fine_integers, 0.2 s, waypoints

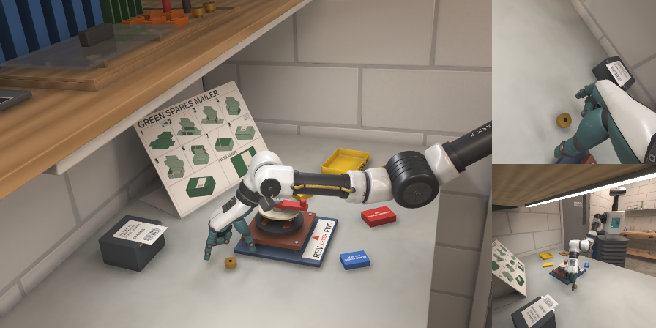R 665 -401 905, 0 0 -100, 100 -9 0, 65, tips 15 -8 124, 15 101 125, 6 44 75, -10 40 66, -21 40 60. Base. Camera 805 564 1620, -18 -88 -45, -97 24 -8
66550,-40121,90524,-23178,-21163,38,6534,1495,-781,12398,1493,10142,12488,618,4365,7467,-957,4029,6637,-2097,3951,5963,0,0,0

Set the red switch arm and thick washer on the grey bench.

65106,-40803,93602,-22156,-22270,-75,4663,1495,519,12398,1493,8742,12488,626,4400,7475,-962,4048,6632,-2078,3947,5971,-19,4,-3
